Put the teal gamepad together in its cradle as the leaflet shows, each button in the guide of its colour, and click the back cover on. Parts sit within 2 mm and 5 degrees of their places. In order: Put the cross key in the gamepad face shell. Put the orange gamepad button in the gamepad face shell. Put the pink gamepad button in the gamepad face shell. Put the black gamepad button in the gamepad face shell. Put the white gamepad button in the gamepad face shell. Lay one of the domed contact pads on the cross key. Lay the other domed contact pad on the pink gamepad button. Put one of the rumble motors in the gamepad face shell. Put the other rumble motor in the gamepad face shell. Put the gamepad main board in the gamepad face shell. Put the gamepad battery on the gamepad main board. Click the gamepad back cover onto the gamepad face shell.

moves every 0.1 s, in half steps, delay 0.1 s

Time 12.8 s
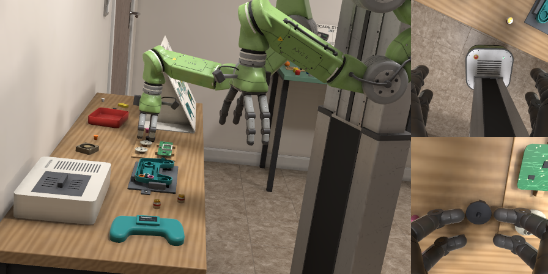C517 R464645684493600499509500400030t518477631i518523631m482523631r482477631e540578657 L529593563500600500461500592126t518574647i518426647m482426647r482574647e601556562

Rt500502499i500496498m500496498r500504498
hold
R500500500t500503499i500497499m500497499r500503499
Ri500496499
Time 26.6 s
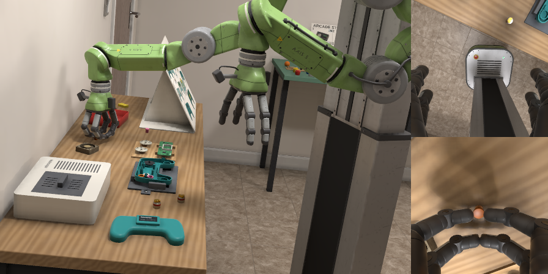C517 R430645672506600496550500586009t518487630i518512630m482507630r482493630e500563661 L529593563500600500461500592126t518574647i518426647m482426647r482574647e602556562

Rt500501500i500500501m500499500r500501500
Rt500501500i500497499m500498499r500502499
hold
Rt500502499i500496498m500496498r500504498
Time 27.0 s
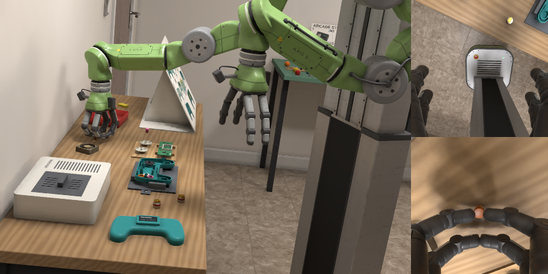C517 R430645672506600496550500586008t518488630i518512630m482507630r482493630e500563661 L529593563500600500461500592126t518574647i518426647m482426647r482574647e602556562

hold
hold
R503492499
R504480497500502500500
R504462491502508501500
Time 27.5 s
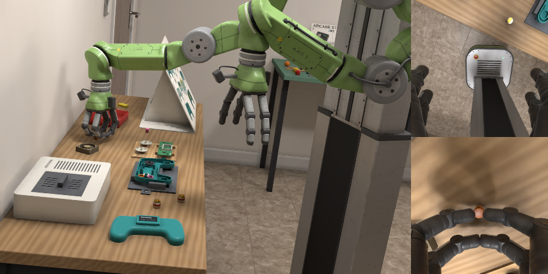C517 R430643672506600496551501586008t518488630i518512630m482506630r482494630e501562661 L529593563500600500461500592126t518574647i518426647m482426647r482574647e602556562

R509450482500518500500
R514446467500532500500
R522454453501546498500
R528472436499562497500
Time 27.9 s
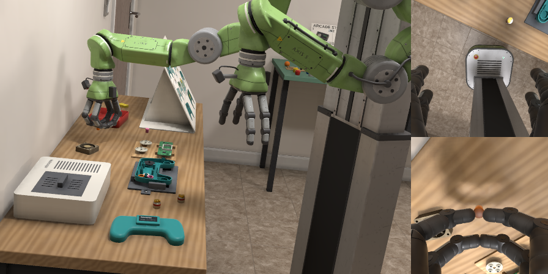C517 R433633665504600495569500573008t518488630i518512630m482506630r482494630e507563658 L529593563500600500461500592126t518574647i518426647m482426647r482574647e602556562

R532486424498574499500
R533496420498582499500
R532498418499586497500
R534500419499588497500
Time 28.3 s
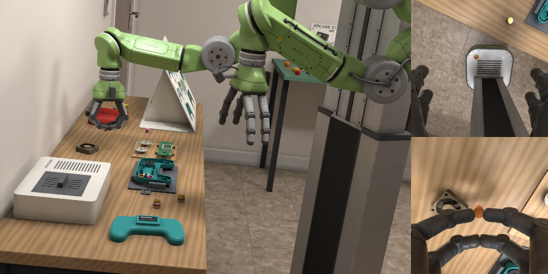C517 R439631649501600493597500523008t518488630i518512630m482506630r482494630e516568653 L529593563500600500461500592126t518574647i518426647m482426647r482574647e602556562

R533500420498588499500
R534498423497588501500
R533498425497588501500
R534500428498588499500
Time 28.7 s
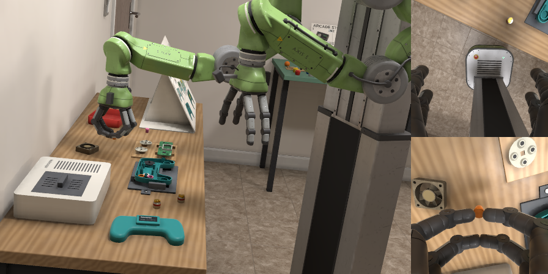C517 R446631632496600493591501459008t518488630i518512630m482506630r482494630e525573649 L529593563500600500461500592126t518574647i518426647m482426647r482574647e602556562

R535500430498586499500
R537500431498588499500
R536498433497588501500
R540498435499588502500
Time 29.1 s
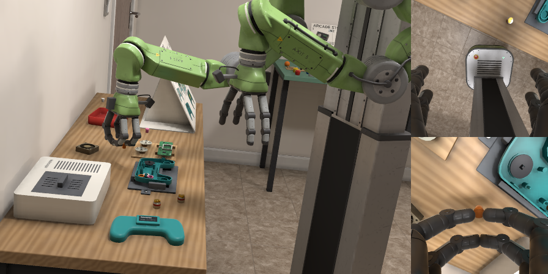C517 R453631617492600496549500413008t518488630i518512630m482506630r482494630e530576645 L529593563500600500461500592126t518574647i518426647m482426647r482574647e601556562

R541498436500586500500
R542500438498584499500
R540502442498578499500
R533506452499566502500
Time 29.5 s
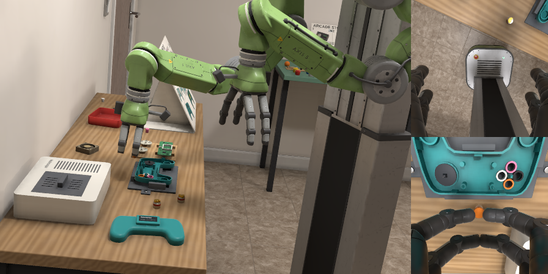C517 R462631604491600502490501401008t518488630i518512630m482506630r482494630e533578642 L529593563500600500461500592126t518574647i518426647m482426647r482574647e601556562

R528512463499552502500
R521522477498534499500
R513526487498520499500
R507524495498510499500
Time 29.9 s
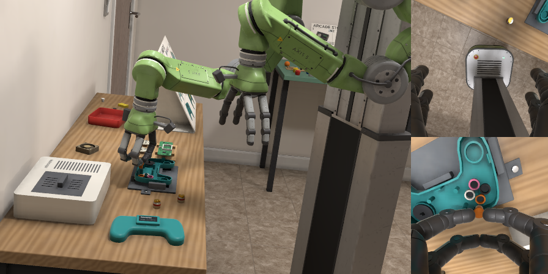C517 R466636598492600504462501407008t518488630i518512630m482506630r482494630e533580640 L529593563500600500461500592126t518574647i518426647m482426647r482574647e601556562

R503516499
hold
hold
hold
hold
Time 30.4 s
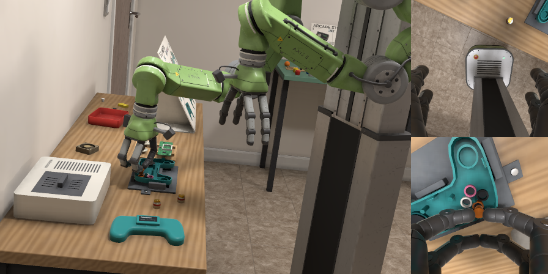C517 R466638597492600503461500408008t518488630i518512630m482506630r482494630e534580640 L529593563500600500461500592126t518574647i518426647m482426647r482574647e602556562

hold
R501500503
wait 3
R504500502
R504502502
hold
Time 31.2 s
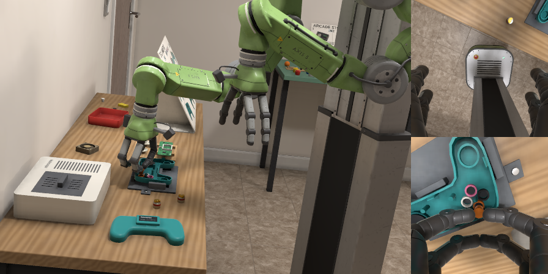C517 R466638598492600503461500408008t518488630i518512630m482506630r482494630e534580641 L529593563500600500461500592126t518574647i518426647m482426647r482574647e602556562

R502502501
R502502501
R502502501
R502502501
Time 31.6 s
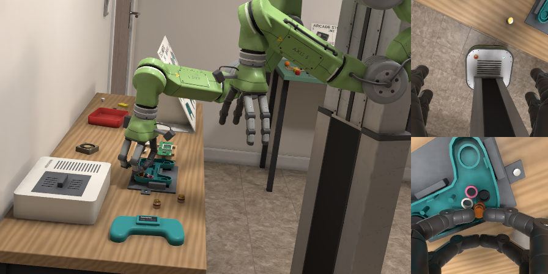C517 R466639598492600504461500408008t518488630i518512630m482506630r482494630e534580641 L529593563500600500461500592126t518574647i518426647m482426647r482574647e601556562

R502504501
hold
hold
hold
